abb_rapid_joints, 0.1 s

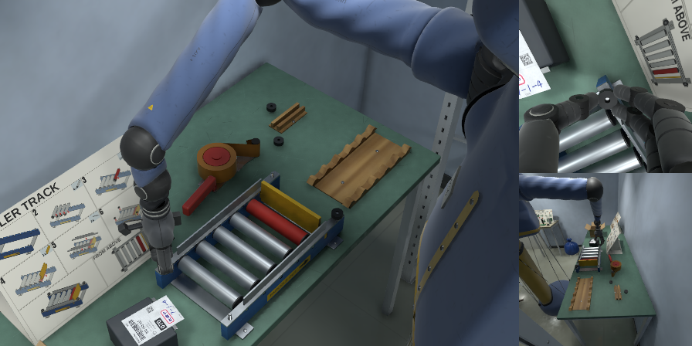R joints 88 35 -118 101 -62 -8 -142, 716 -195 93, 0 -1 -100, 45 -89 1, 18, tips 0 -21 175, 15 21 177, -15 20 177. Torso joints 889. Base. Camera 296 779 1460, 14 -68 -72, -98 -20 1
MoveAbsJ [87.8,34.8,-117.7,100.9,-62.1,-7.7,-141.7], vmax, fine, tool0;
g_MoveTo 18.5;
Set_thumb [0.0,-20.8,175.4];
Set_index [15.2,20.6,177.2];
Set_middle [-15.2,19.8,177.2];
Set_torso [889.0];
Set_base [0.0,0.0,0.0];

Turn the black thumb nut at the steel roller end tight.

MoveAbsJ [86.6,35.0,-116.5,100.3,-62.7,-8.2,-131.9], vmax, fine, tool0;
g_MoveTo 3.7;
Set_thumb [0.0,-8.6,171.0];
Set_index [15.2,10.9,174.0];
Set_middle [-15.2,10.8,174.5];
Set_torso [894.2];
